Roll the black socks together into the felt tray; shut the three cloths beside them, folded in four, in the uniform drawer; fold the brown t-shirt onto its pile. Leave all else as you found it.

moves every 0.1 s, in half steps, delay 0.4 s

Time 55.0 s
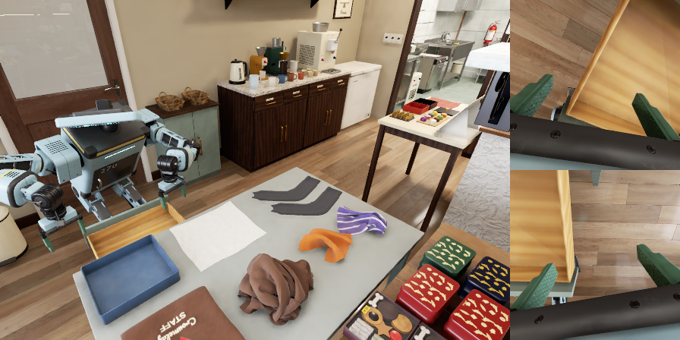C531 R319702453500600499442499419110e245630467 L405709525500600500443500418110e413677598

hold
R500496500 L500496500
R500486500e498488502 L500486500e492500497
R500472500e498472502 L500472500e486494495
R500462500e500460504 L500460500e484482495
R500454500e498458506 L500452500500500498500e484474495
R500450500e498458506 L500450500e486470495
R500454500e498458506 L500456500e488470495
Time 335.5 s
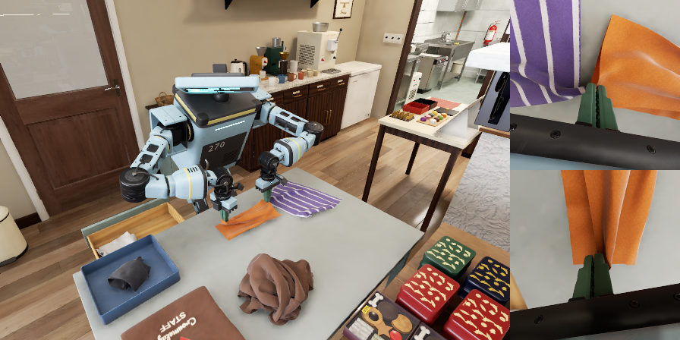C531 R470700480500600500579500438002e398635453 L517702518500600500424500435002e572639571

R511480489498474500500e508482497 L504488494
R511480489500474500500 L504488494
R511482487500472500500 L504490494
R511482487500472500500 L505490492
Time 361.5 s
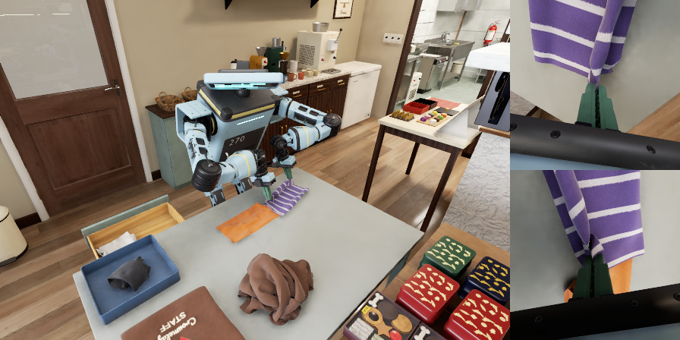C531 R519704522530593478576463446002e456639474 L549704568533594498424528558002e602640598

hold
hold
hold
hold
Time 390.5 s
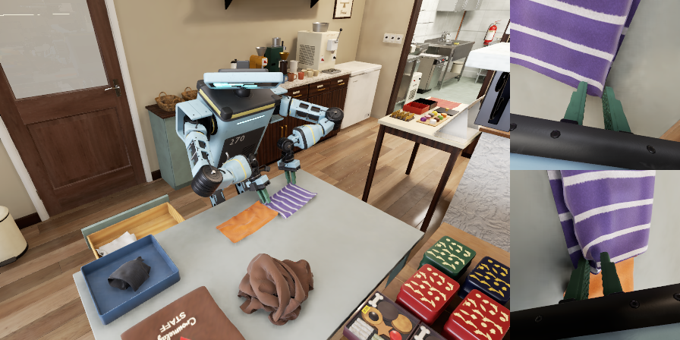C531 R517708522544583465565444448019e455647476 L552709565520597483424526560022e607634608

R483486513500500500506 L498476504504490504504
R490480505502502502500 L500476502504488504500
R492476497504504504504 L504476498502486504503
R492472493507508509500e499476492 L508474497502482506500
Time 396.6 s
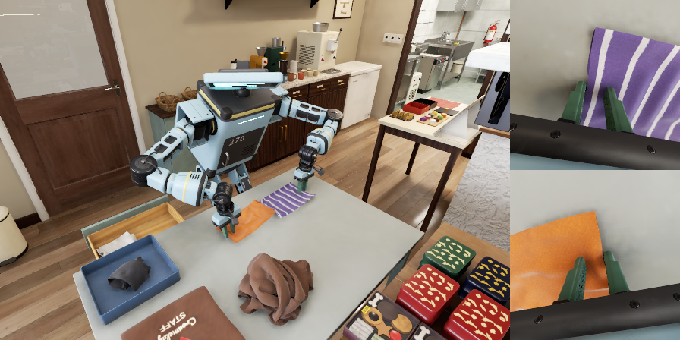C531 R475711472506600505426508433026e397637478 L563711550494600494428492431026e608639615

R508506507504498496495 L491506491496500504495
R510506507504500494500 L491506489
R508506507504500496495 L493506491498500506500
R510506507504500496500 L493506491496500506495
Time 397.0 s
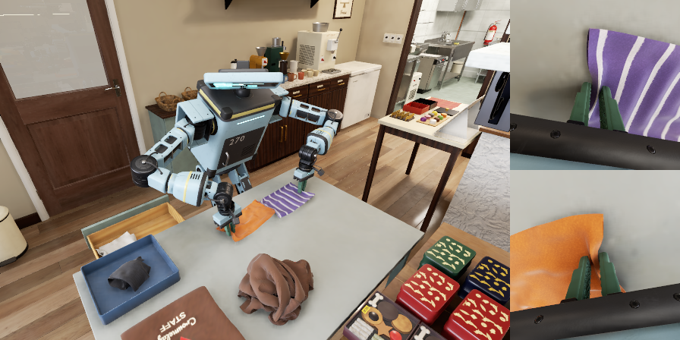C531 R476711473508599507427511433014e398638478 L562711549492599492428489431013e608639615

R508506507504500496500
L494506496498502504500
R506506504502498498500
hold
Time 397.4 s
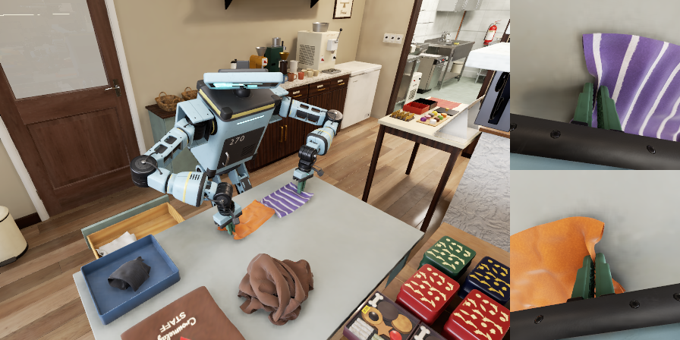C531 R477711474510599509427513433004e397638478 L561711547490599491429487431006e608640615

hold
R508492507 L494494496498500502500
R511478509504498496500 L491478491498500504500
R510462507502500496500 L491462491498500504500
R509452509502500496500 L489452491498500502500e503474492
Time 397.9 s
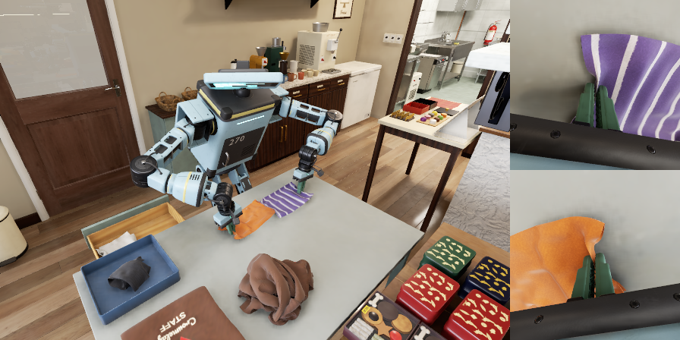C531 R477711474511599510427514433004e397638478 L561711547489599490428485432005e608640615

R511450509504500498500 L491450491498500502500e503472492
R511452509504500498500 L491454491498500504500e502478496
R510460507 L491462491
R506470506502500498500 L492470493498500502500
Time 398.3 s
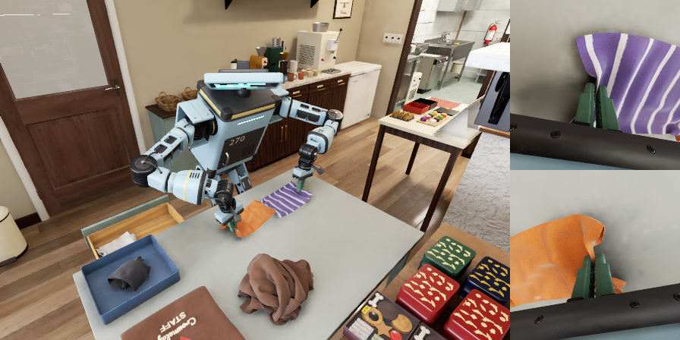C531 R479707476513599511428517433004e397637478 L559707546487598488429483432005e608639615

R504484504 L496482496
hold
hold
hold
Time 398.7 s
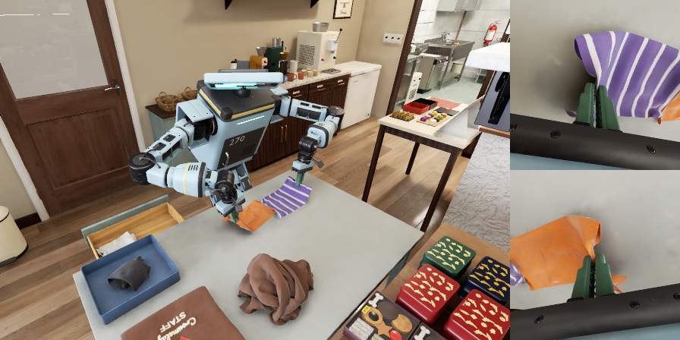C531 R481697478514598513428520434004e397634478 L557697544485598486429480432005e608634614

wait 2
R507484509502500498500 L492488493498500502500
R515466519504500496500e504486496 L483472487496500504500
R520454528504500494500 L475458480496500506500
R524446534507502492500 L472452478495500508500
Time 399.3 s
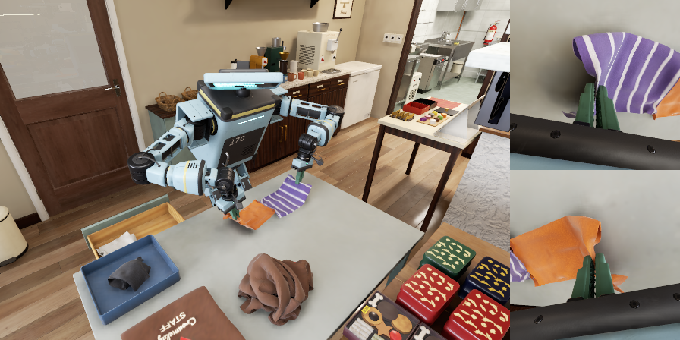C531 R482695478515598514428521434004e397634478 L556694543485598486429479433005e609633614

R527440538507502492500 L470446476493502508500
R529434540507500492500 L468442474491502507500
R527434540509500493500 L466440471491502507500
R527436540509502493500 L464440471493502508500e492472471
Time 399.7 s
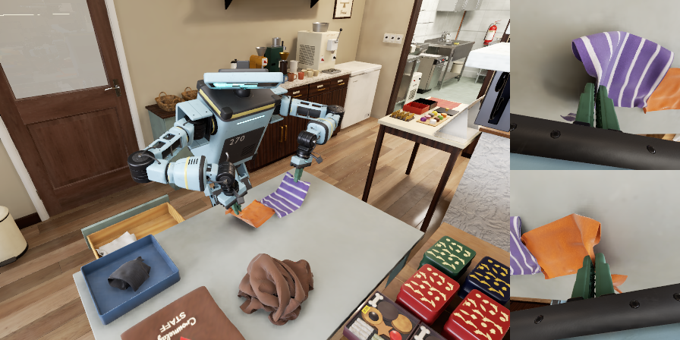C531 R485687483519597517428525435004e398631477 L552688540482597483430475433005e608630610

R527436542507502492500 L462440469493502508500
R527436542507502492500e523480490 L460438467493502508500
R527434544507502492500e525476490 L459434465493504508500
R525436546507500492500e529480490 L458436467493504508500
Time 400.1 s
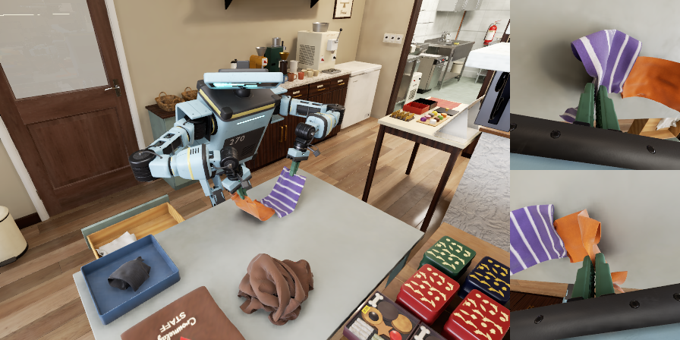C531 R491672492524595522429533437004e402629475 L545675534476595478430468436005e606625605

R527442544506500494500e535482489 L466442473495502508500
R529450544 L477450484496502506500
R531458544502500498500 L496458502
R535466545 L513468519
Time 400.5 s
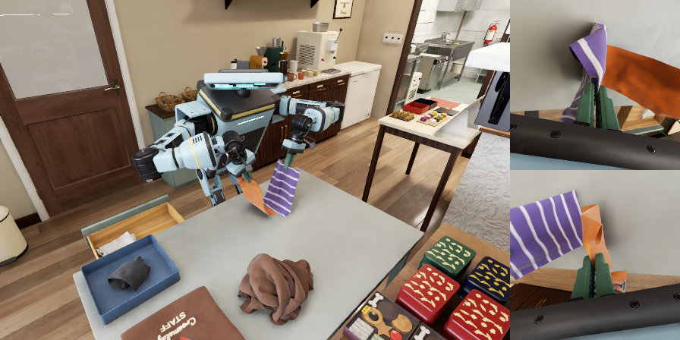C531 R497658501530592525430539440004e408624473 L536660527471592474431461439005e603619596

R537472545 L528472532
R537476545 L535476539
R531482536 L531482538
R522486528 L524486530
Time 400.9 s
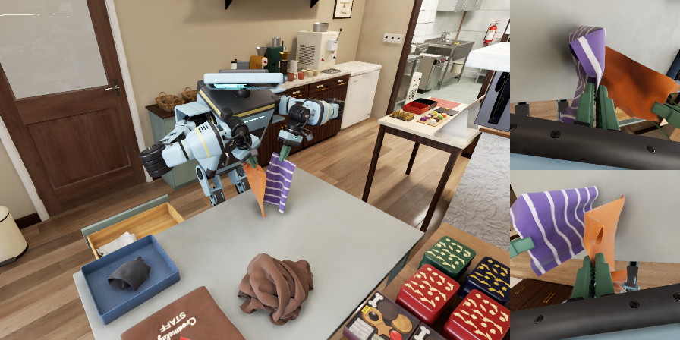C531 R503647511532591528431542441004e419620470 L532650525468591472431457441005e602616596

R511494515 L513492515e506492521
L504498504
hold
hold
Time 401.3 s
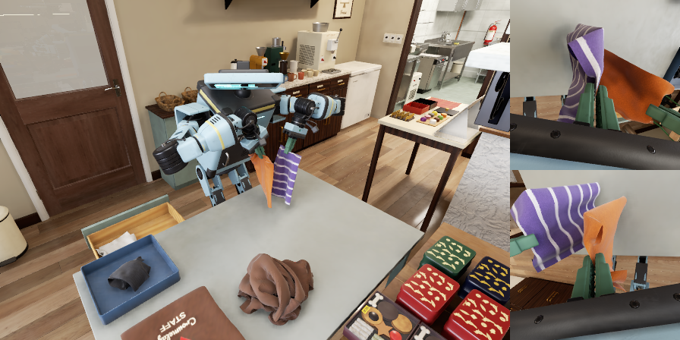C531 R511643520532591527431542441004e430617469 L539645533468590472431457441005e606615605

hold
R500498500
B496497500
B489492500
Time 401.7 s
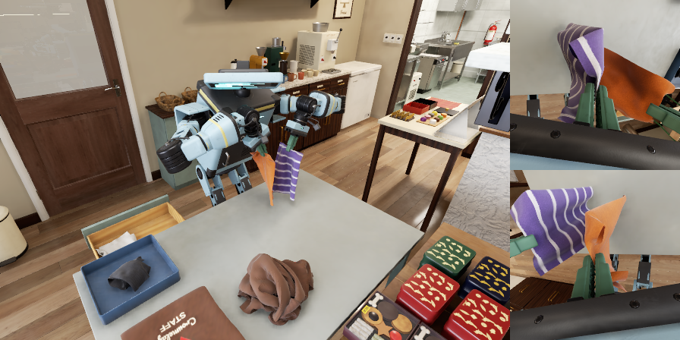C531 R512642521532591528431542441004e431617469 L540645534468590472431457441005e606614606

B480487500
B471482500
B464477501
B458473501
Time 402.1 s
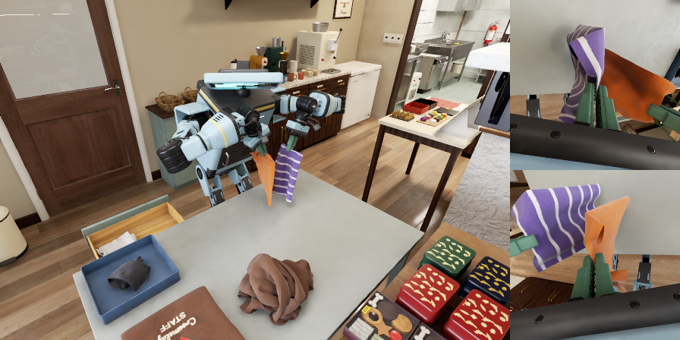C531 R512642521532591528431542441004e430617469 L540645534468590472431457441005e606614606

B453469500
B449467500
B447466501
B446465501
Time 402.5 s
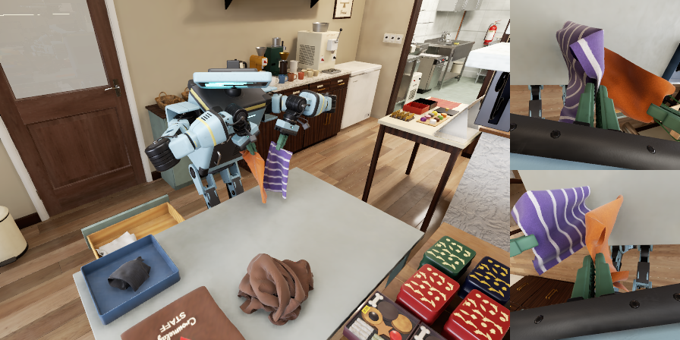C531 R495642526532591528431542441004e411617475 L524645539468590472431457441005e587614612

B446465500
B448466500
B451468501
B455471501
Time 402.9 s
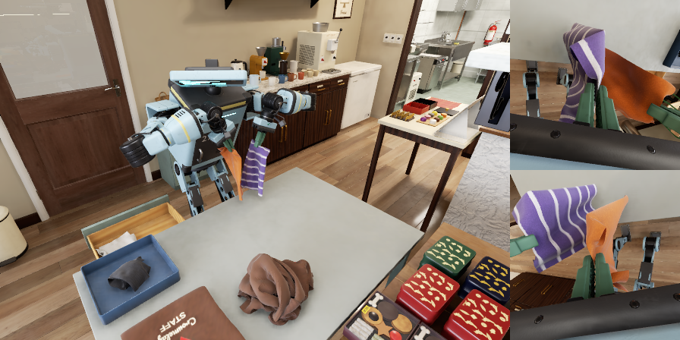C531 R472642533532591528432542441004e392617481 L501645546468590472431457441005e567614618

B461475500
B468480500
B476484500
B484489500
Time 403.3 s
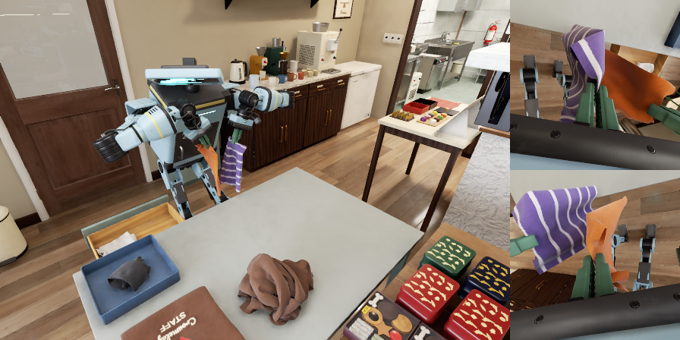C531 R443642542532591528432542440004e360617490 L471644555468591472431458441005e535614628

B493495500
B498498500
B500497500
B500493500
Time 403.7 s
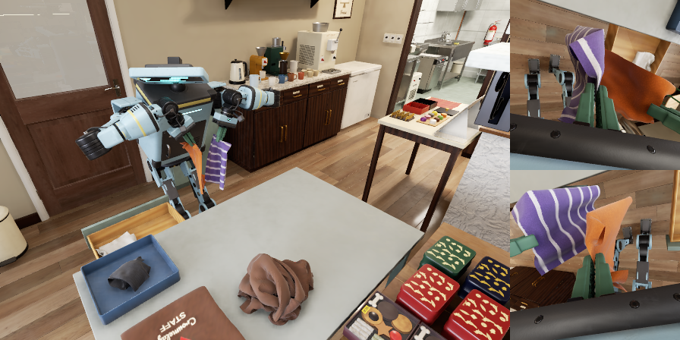C531 R428642546532591528432542440004e347617494 L456644559468591472431458441005e522614631

B500489500
B499485500
B499482500
L500500500 B499480500
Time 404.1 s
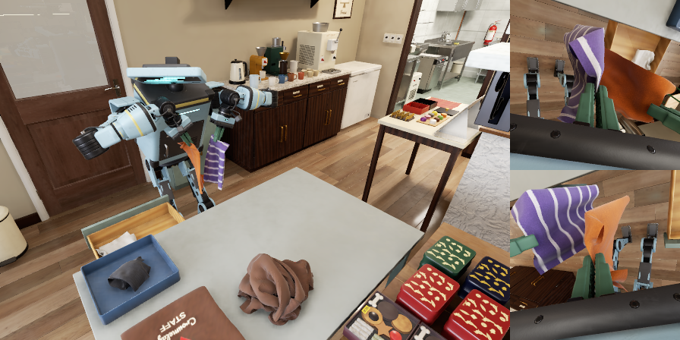C531 R427642546532591528432542440004e346617493 L455645559468590472432457441005e521614631

B499477500
B499474500
B498471500
B498469500
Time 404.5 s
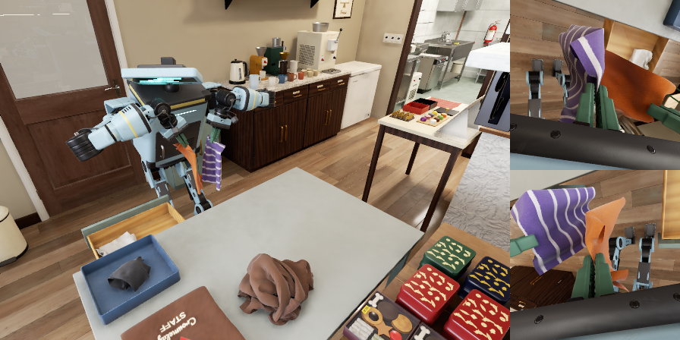C531 R421642541532591528432542440004e339617488 L449645555468590472431457441005e514614626

B499468500
B499466500
B499465500
B499463500
